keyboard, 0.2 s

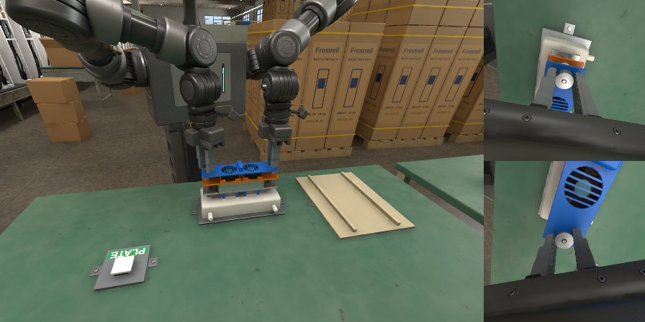R -92 311 533, 0 100 0, 71 0 -71, 24. L 95 312 571, 0 100 0, 21 0 -98, 24. Base. Camera 472, 1 48 88, 100 -2 0

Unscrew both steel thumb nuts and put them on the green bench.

R> r1 q25 x24 L> w1 q25 x24
